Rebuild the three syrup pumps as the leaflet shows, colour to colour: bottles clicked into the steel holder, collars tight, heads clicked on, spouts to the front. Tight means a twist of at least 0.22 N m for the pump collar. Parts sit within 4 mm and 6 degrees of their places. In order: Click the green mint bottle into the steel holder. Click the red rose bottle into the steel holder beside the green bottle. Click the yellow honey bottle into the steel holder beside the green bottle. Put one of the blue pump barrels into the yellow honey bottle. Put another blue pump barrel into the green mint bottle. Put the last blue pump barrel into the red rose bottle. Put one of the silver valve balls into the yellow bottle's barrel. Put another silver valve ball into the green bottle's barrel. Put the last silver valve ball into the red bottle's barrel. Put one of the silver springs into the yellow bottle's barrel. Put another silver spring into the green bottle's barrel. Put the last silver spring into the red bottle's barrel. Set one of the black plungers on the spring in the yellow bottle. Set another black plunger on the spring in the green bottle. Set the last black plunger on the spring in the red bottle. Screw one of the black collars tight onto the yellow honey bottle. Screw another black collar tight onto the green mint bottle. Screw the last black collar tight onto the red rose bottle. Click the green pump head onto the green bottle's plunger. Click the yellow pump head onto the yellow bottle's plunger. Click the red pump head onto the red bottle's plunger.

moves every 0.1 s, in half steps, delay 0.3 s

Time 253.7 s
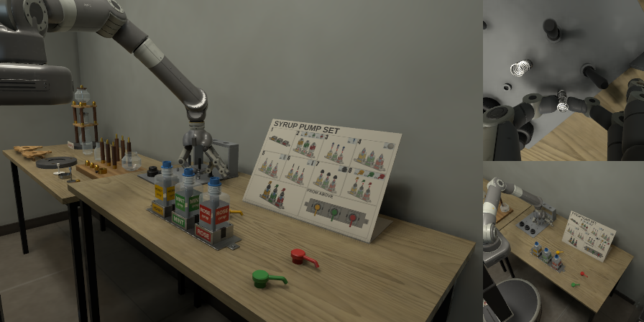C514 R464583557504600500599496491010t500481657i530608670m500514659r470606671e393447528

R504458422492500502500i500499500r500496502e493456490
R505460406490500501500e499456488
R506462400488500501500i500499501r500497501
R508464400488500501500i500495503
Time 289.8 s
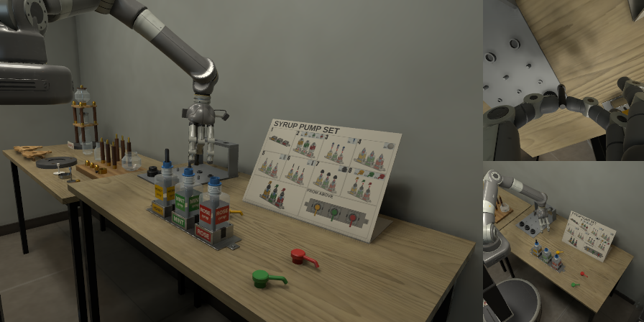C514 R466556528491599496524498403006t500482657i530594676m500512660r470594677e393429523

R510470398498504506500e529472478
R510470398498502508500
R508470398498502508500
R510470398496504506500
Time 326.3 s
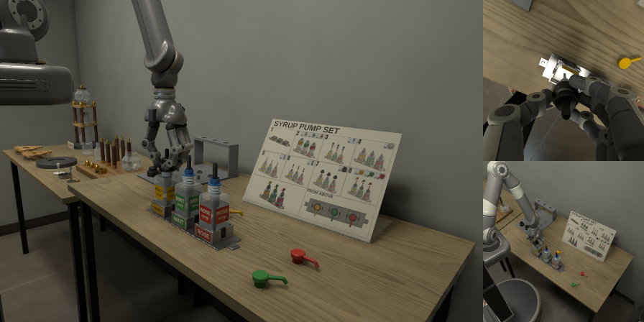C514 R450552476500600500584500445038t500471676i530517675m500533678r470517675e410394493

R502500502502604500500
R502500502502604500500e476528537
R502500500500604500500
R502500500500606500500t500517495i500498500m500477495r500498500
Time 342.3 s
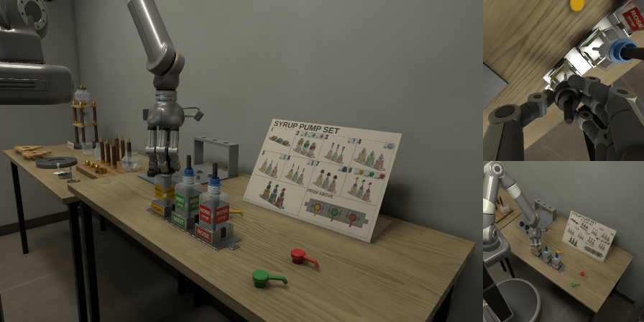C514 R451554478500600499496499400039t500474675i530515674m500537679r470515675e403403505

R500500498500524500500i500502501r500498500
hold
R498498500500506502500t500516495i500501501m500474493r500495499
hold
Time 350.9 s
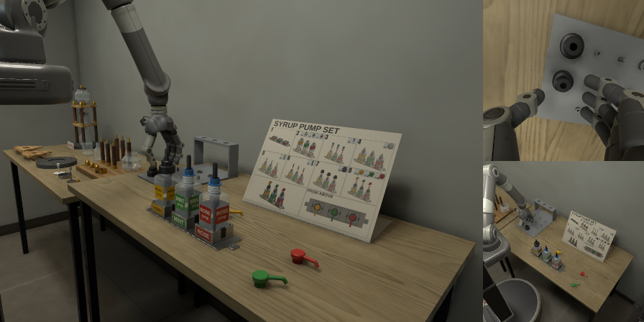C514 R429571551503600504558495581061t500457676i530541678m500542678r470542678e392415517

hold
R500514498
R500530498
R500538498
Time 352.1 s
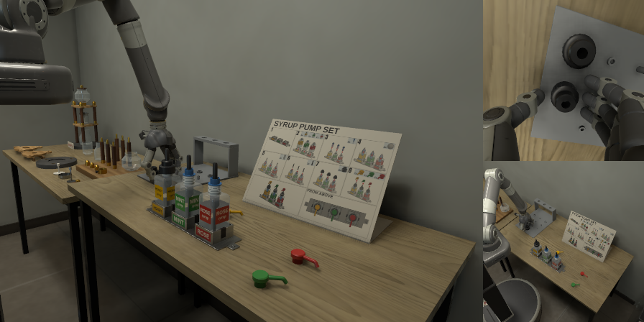C514 R429583551503600505558494581061t500457676i530541678m500542678r470542678e397424520

Rt500512500i500488500m500488500r500488500
Ri500488500m500488500
Rt500512500i500488500m500488500r500488500
Rt500512500i500488500m500488500r500488500
Rt500499500i500489500m500500499r500488500
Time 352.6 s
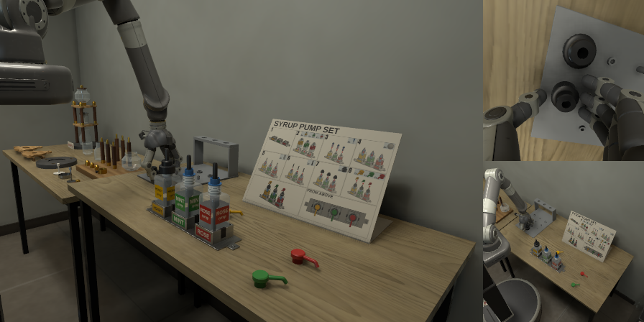C514 R429583550503600505558494581045t500465676i530532678m500533678r470533678e397424520

Rt500506498i500499499m500495498r500500499
Rt500517494i500497497m500489496r500498498
Rt500528489i500493496m500483495r500493496
Rt500529488i500490496m500480494r500490496
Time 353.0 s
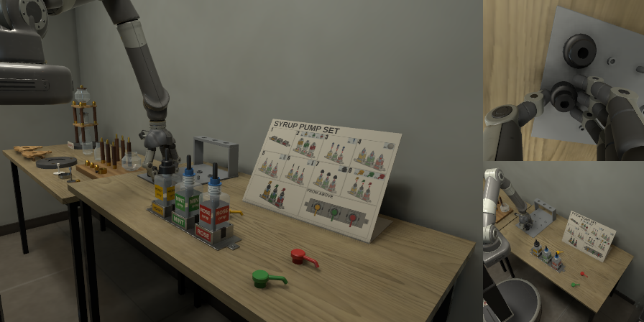C514 R429583550503600505558494581041t500467676i530521678m500532679r470522678e397423520

Rt500526490i500491497m500474493r500491497
Rm500468491r500492498
Ri500497500r500491498
Rm500467490
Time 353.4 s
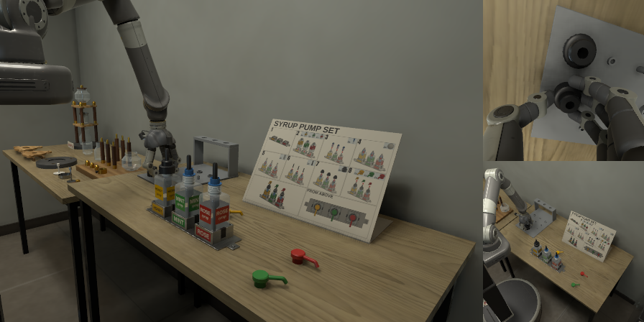C514 R429583550503600505558494581038t500476674i530514674m500537679r470519675e397424520

Rr500492497
R500498500
R502482498500498500500
R505464490500494500500
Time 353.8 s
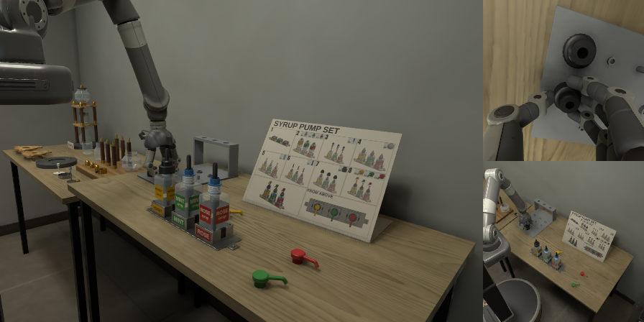C514 R429583550503600505558494581038t500475674i530512674m500536679r470518676e397423520

R514448469500486502500
R525440447500480502500e528438458
R534440432500474502500
R536444422500472502500
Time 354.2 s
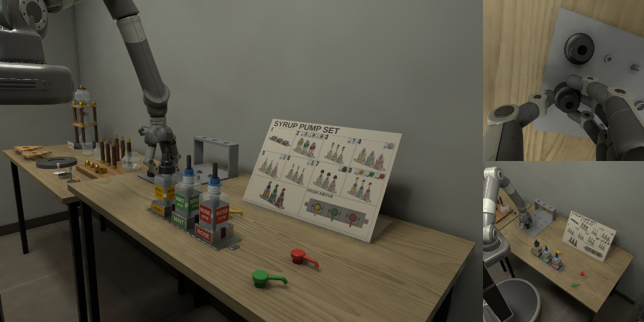C514 R430576547503600505553494584038t500475674i530512674m500536679r470518675e398417516

R539448418500470502500
R541450416500470502500
R541452416500470500500
R539452416500470500500
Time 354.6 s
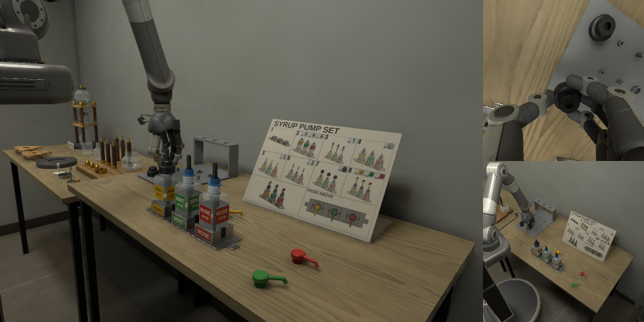C514 R438563531501600506534494594038t500475674i530512674m500536679r470518675e410402502

R537452416500472502500
R539452416500472502500
R539452416500470502500
R539454418500470500500e506466428
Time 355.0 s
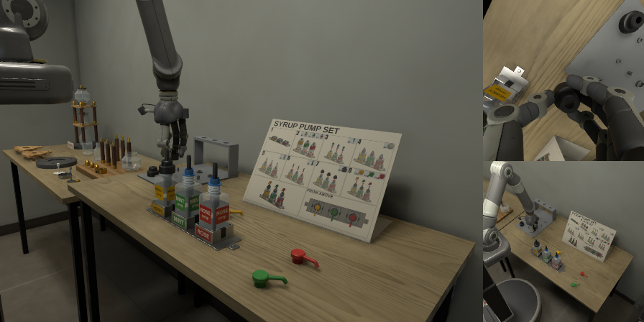C514 R447552513500600507512493599038t500475674i530512674m500536679r470518675e419391485

R541454418500470500500e500468430
R539452418500472502500e498470430
R541450416502472500500e494472430
R541452416502470500500
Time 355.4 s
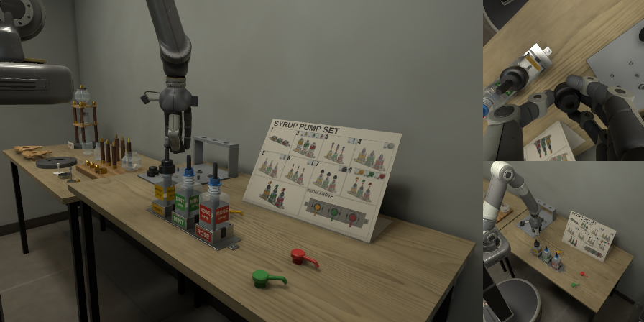C514 R456542494498600508488492599038t500475674i530512674m500536679r470518675e421383467

R539454416502470500500
R541454418500470500500
R538456422500472500500
R536464428502474500500
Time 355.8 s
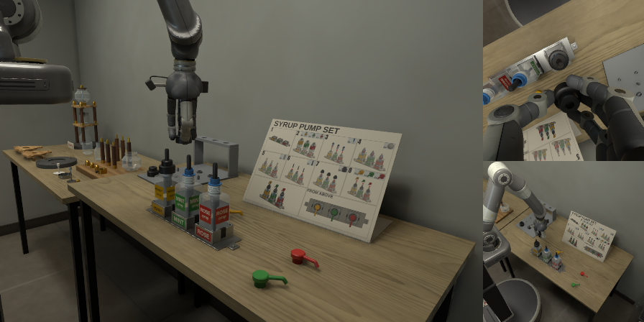C514 R464531476496599510466490593038t500475674i530512674m500536679r470518675e419377451

R525486449500482500500
R514504473500490500500
R507508490500494500500t500522491
R502504498498498500500
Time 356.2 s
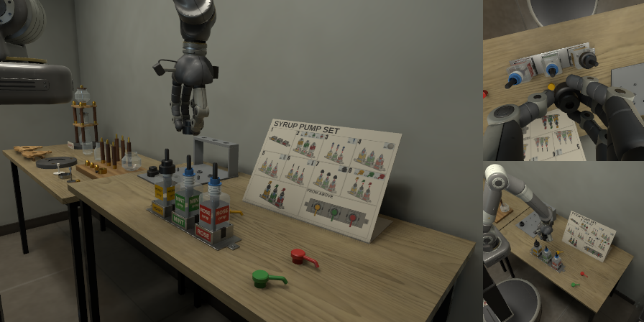C514 R471523462494599510450488586038t500475674i530512674m500536679r470518675e418375444

hold
hold
R496514496
R493530490502500502500
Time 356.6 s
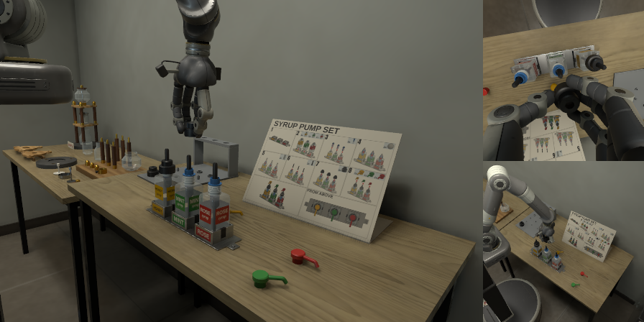C514 R473525459494599509447489584038t500475674i530512674m500536679r470518675e419376443

R491542485504500502500
R491550485
R493556490502500500500
R496558496
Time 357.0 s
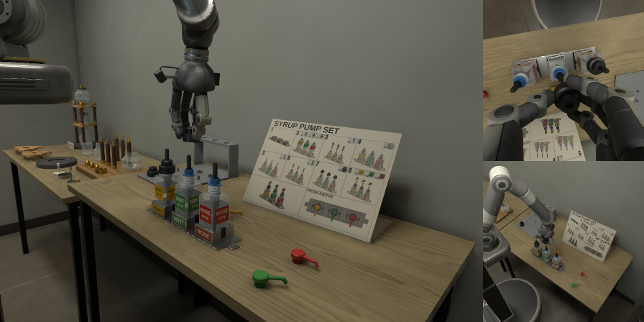C514 R471530458493599511447487584038t500475674i530512674m500536679r470518675e424378442

R500550500
R500536500
R498522500e518514505
R498514500e510510505
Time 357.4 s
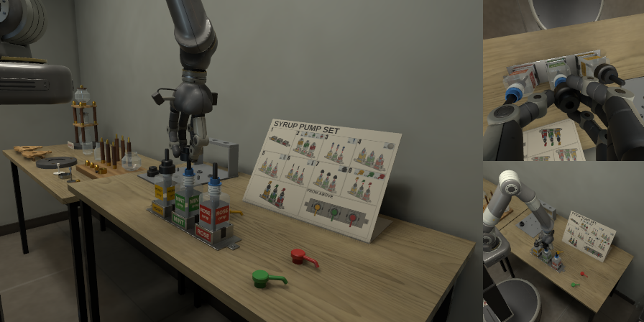C514 R470543456492599511447486584038t500475674i530512674m500536679r470518675e435385441

R500508500t500522492m500467489e506504502
hold
hold
hold
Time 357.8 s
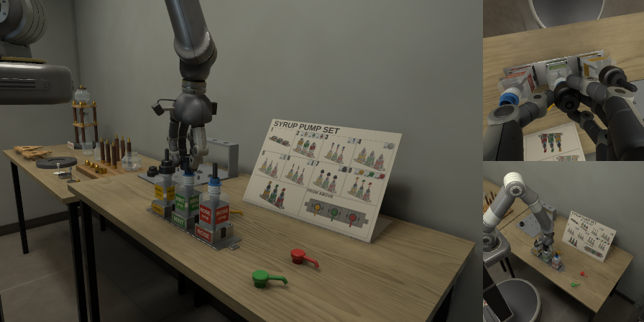C514 R470546456493599511447486584038t500475674i530512674m500536679r470518675e437387442

R500502500
R500506498
R500508498
R502508498
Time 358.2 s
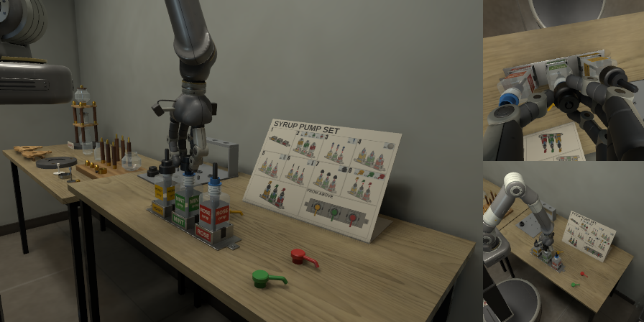C514 R470547456493599511447486584038t500474675i530512674m500536679r470517675e438387442

R502508500
R502510500
R500508502
R496504504
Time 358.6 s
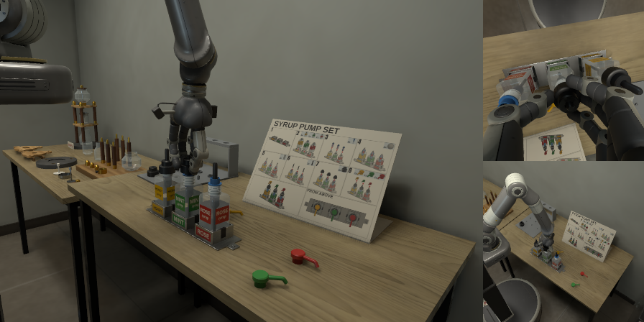C514 R470549456493599511447486584038t500474675i530512674m500536679r470517675e439388441

R494502502
R494502496
R498502494
R504502494
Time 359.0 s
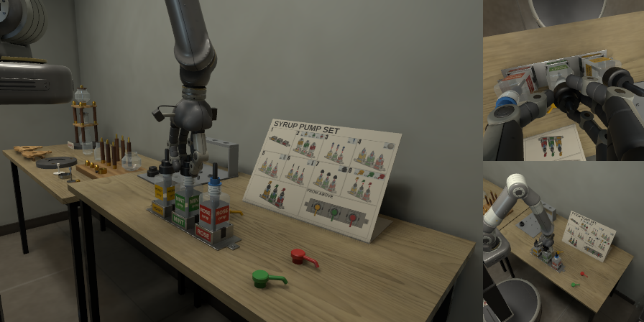C514 R470550456493599511447487584038t500474675i530512674m500535679r470517675e440389441

R508502498
R508502504
R504500508
R498500508
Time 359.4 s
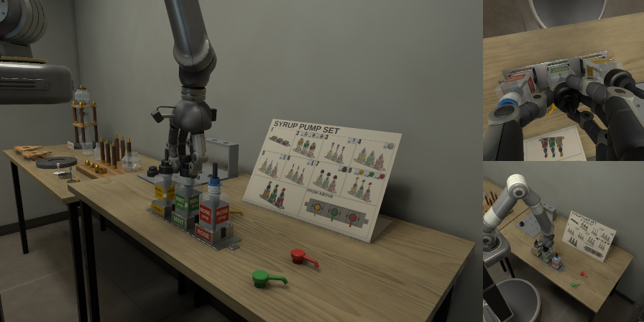C514 R471550455493599511447486584038t500474675i530512674m500536679r470517675e441389441

R494500506
R492502504
R494502498
R498502496r500496499
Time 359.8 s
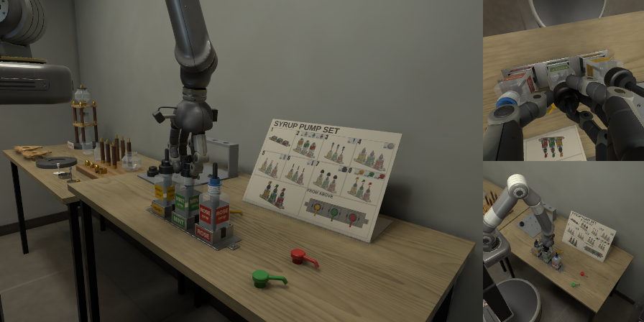C514 R470551456493599511447487584038t500474675i530512674m500535679r470516675e441390441

R502502496
R506502498
R506500502
R504500508
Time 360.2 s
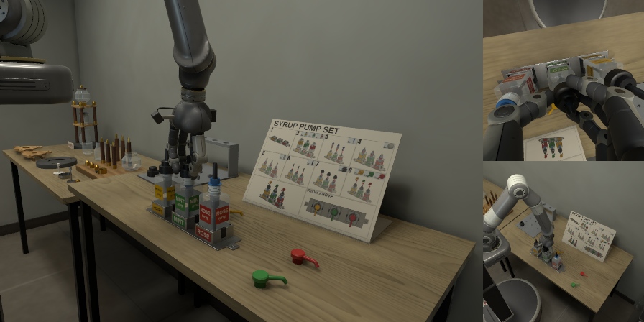C514 R470551456493599511447487584038t500474675i530512674m500535679r470516675e441390441

R498502508
R494502506
R494502502
R494502498
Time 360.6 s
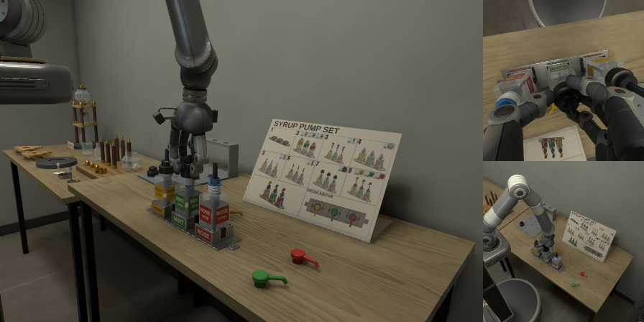C514 R471551456493599511447487584038t500474675i530512674m500535679r470516675e442390441

R498502496
R502502494
R504502498
R506502504t500524491i500498499m500465488r500495498
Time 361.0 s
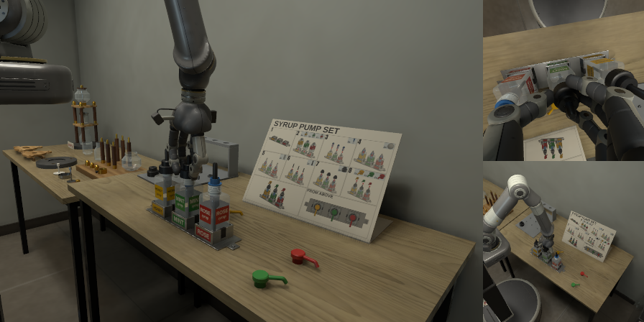C514 R470552456493599511447487584038t500474675i530512674m500535679r470516675e442390441

R504502506
R500502506
R498504504
R498504502
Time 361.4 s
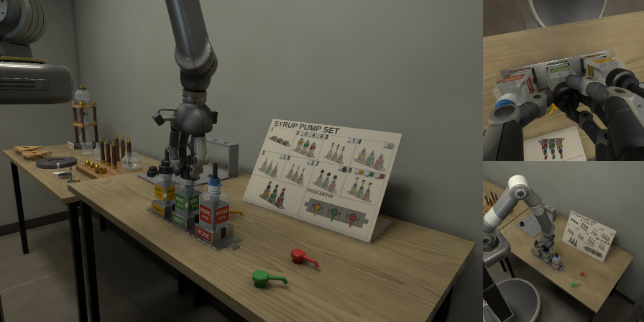C514 R471552456492599511447486584038t500474675i530511674m500535679r470516675e442391441

R500504502
hold
hold
R498504502498524500500t500522493i500500501m500471491r500497500
R496504502496550500500t500519494i500502501m500473492r500498500
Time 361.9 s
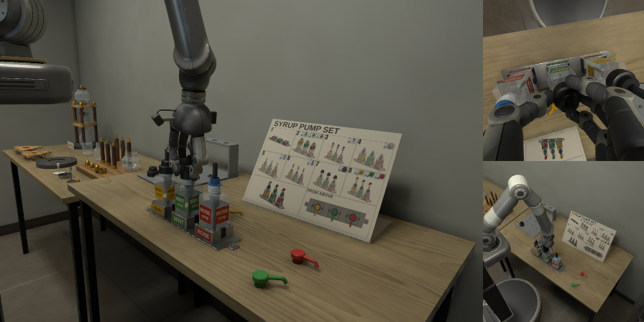C514 R470552456493599511447487584038t500474675i530511674m500535679r470515674e442391441

R496504504494574500500t500517495m500474492r500499500
R494502506492596500500t500515496i500503501m500475493r500500501e485496549
R494502508492604500500t500514496i500504501m500476493r500501501
R496502508492606502500t500513496m500477493r500502501e480504577
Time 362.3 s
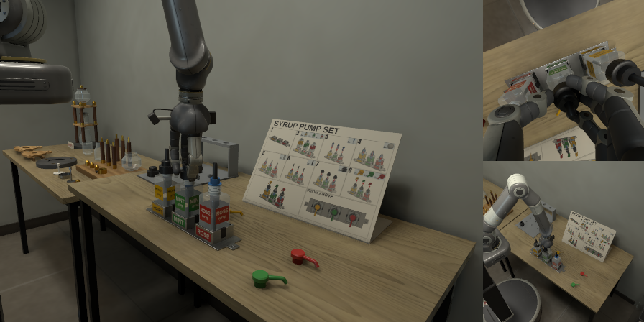C514 R470552456497599510478490597038t500474675i530512674m500535679r470516675e441390444

R498502508492608506500t500513496i500503501m500479495r500504502e475510593
R500502508492608506500t500512497m500480495r500504502e475516595
R502500506494606506500t500512496m500477494e477518587
R502500506498606504500t500512496m500479494r500499499
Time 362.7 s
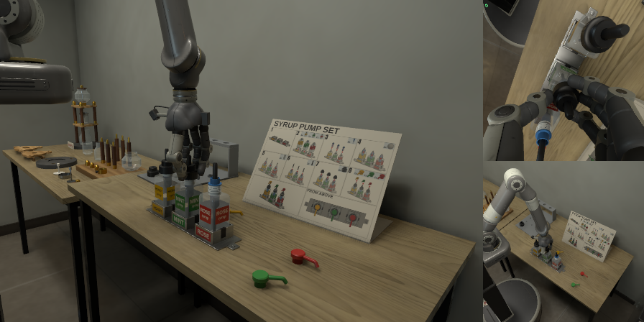C514 R469552456502600505546495588038t500472676i530515675m500534678r470516675e437389455

R500502504498606502500m500481495r500499499
R500502504498606502500
R500500504500604502500t500514496m500481495e479524561
R500502504500604500500t500515495r500499500
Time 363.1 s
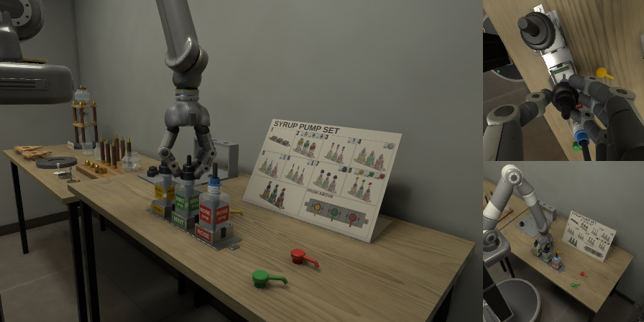C514 R469552457500600501599500516039t500470677i530516676m500532678r470518676e431393475

R500502504500606500500i500499500
R500500504500604502500
R500502504500604502500m500480495
R500502502500606500500
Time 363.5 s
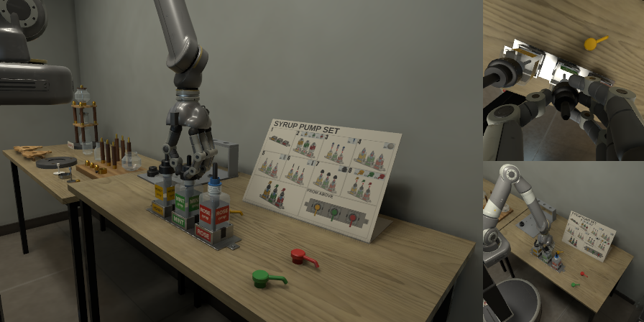C514 R469552458501600500580500440039t500471677i530516676m500533678r470518676e427398487

R500500502500606500500e483536547
R500500502502606500500
R500502502502604500500
R500502502502604500500
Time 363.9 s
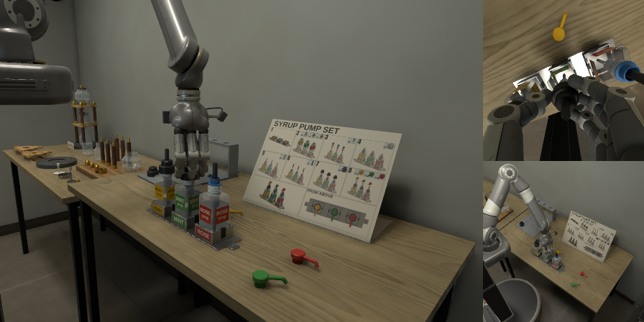C514 R470552458500600499511499401039t500471676i530515676m500533678r470517676e422406498

R500502502502606500500e486540537
R500502502502602500500
R500500502502582500500
R500500502502558500500
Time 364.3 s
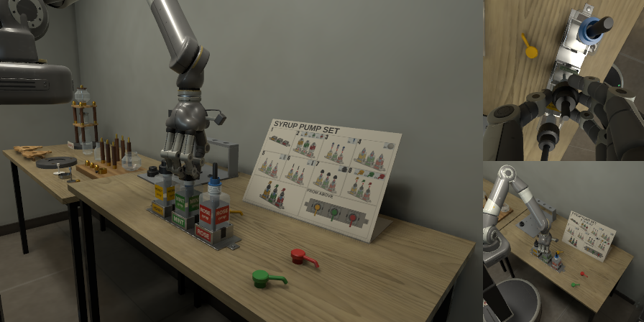C514 R470552458500600500435500424039t500471676i530515676m500533678r470517676e419414507

R500502504502532500500
hold
hold
R500500500500500500500
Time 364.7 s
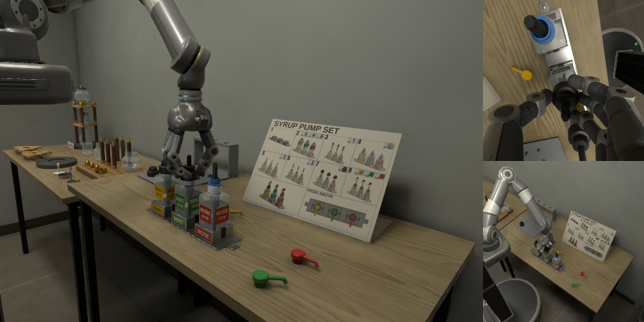C514 R470553457499600500408499461038t500471676i530515676m500533678r470517676e418419510

hold
hold
hold
R500500500500500500500
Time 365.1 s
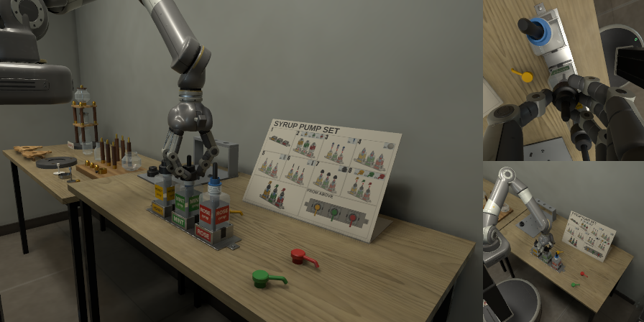C514 R470553457499600500407499462038t500471676i530515676m500533678r470517676e418419511

hold
hold
hold
Rt500513496i500501500m500481496
R500500502500498498500t500506498m500491498
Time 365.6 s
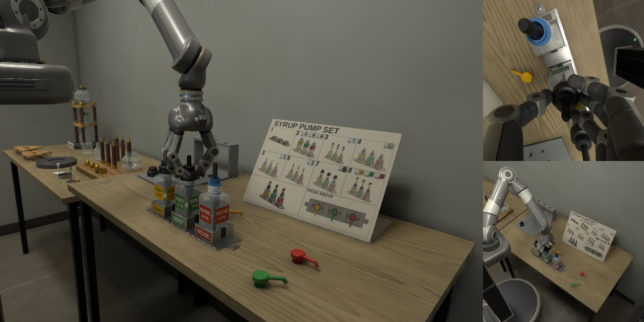C514 R470553457499600499407499462038t500471676i530515676m500533678r470517676e418419511

R498500504502496498500t500499500i500501500m500500501
R498500506502494498500t500498500i500501500m500501500r500502500
R500502504500490498500t500497500i500503500m500503500r500504500
R500502502500474498500t500496500i500504500m500503499r500505500
R500500502500454500500t500492499i500516501m500508499r500513501
R498500500500426500500t500490500i500521502m500511500r500517502
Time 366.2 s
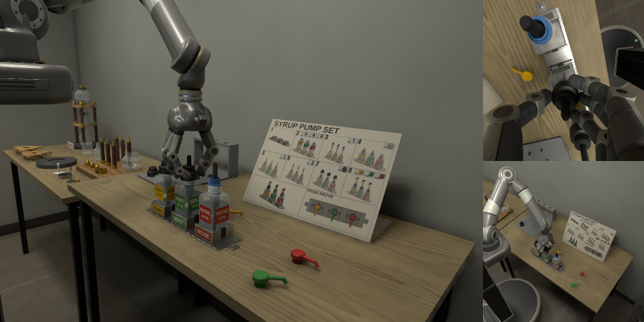C514 R470552458500600500409500459043t500469677i530517676m500535679r470518676e418418510

R498500502500406500500i500520502m500507500r500515502
R498500502500398500500t500495500i500510501m500501500r500510501
R498498500500396500500m500496500
R498498500500396500500m500495500e516468463
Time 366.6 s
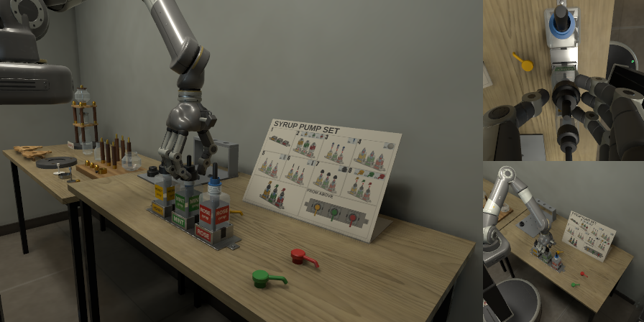C514 R470553458500600500436500424059t500461676i530533677m500544678r470532677e420412505

R496500500500396500500m500496500
R496500500500396500500
R498498498500396500500
R498498496500398502500
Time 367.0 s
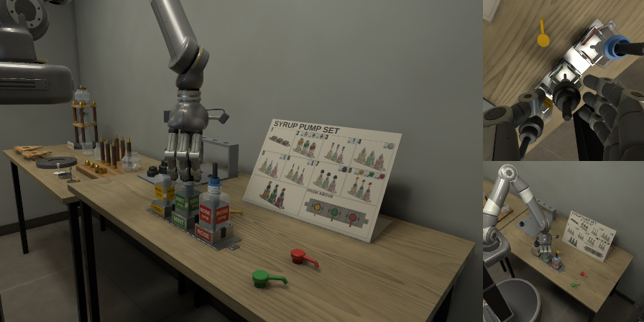C514 R470553459500600500510500400060t500458676i530540678m500541678r470539678e423405497

R496500498500398502500
R498500498500396500500e517478453
R498500496500396500500
R498500496500396500500
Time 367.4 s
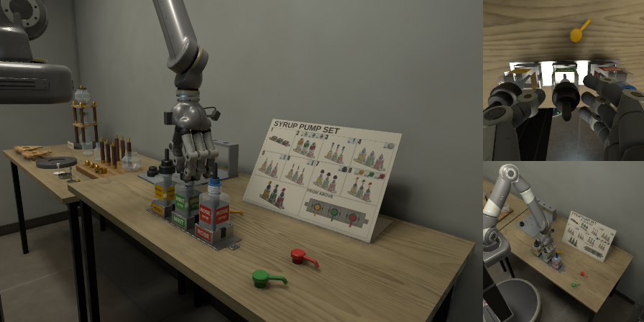C514 R469553458500600500578500438059t500458676i530540678m500540678r470539678e428398486

R500500498502396500500
R502500498500396500500
R502500496500398500500e512490463
R502498498500398502500
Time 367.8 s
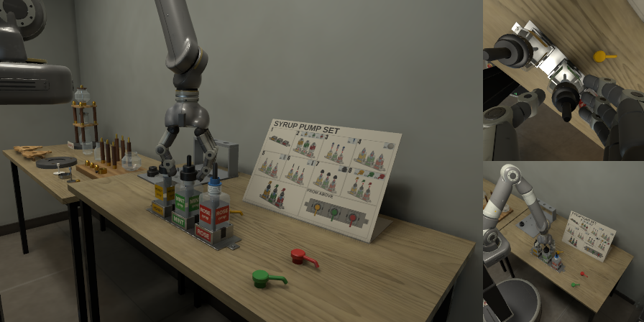C514 R469553458500600500599500514059t500458676i530540678m500540678r470539678e432393474

R500500498500398502500
R502500498500398500500
R502500498500400500500
R502500500500420500500
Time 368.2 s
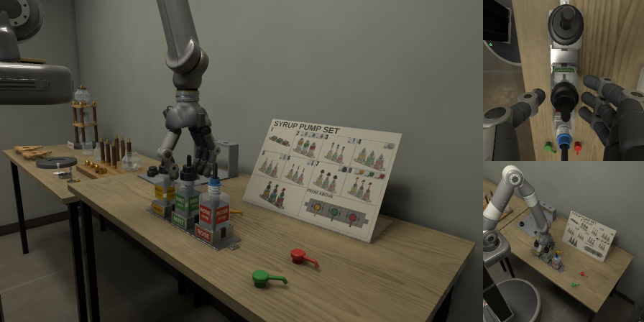C514 R469553457500600500559500581059t500458676i530540678m500540678r470539678e435391466

R502500500500444500500
R502500500500470500500
hold
hold
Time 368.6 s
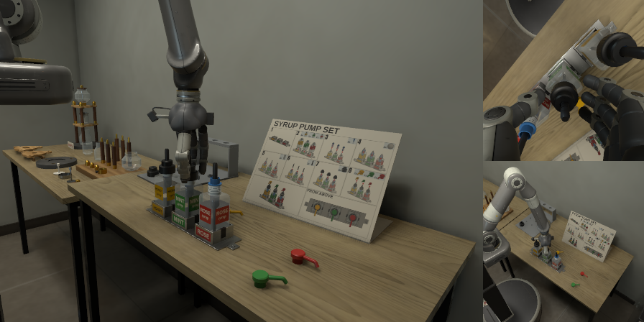C514 R469553457500600500495500600059t500458676i530540678m500540678r470539678e437390459

Rt500505500i500496500m500496500r500496500
Rt500513500i500488500m500488500r500488500
R500500500500502500500i500488500m500488500
Rt500504499i500498500m500498500r500498500
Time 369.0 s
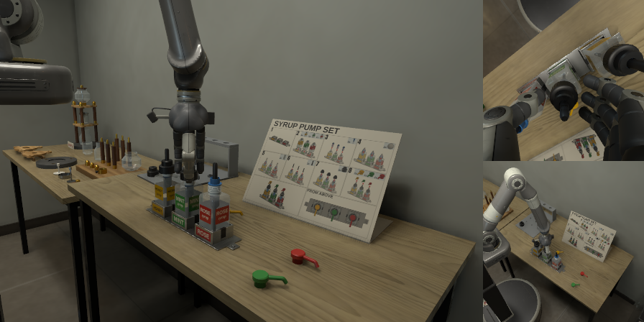C514 R470553457500600500486500599058t500458676i530539678m500539678r470539678e437390458

R500500498500502500500t500511496i500496499m500495498r500496499
R500500498500506500500t500522492i500492497m500488496r500492497
R498500500500524500500t500528489i500487496m500484495r500487496
R498498502500548500500t500525490m500483495
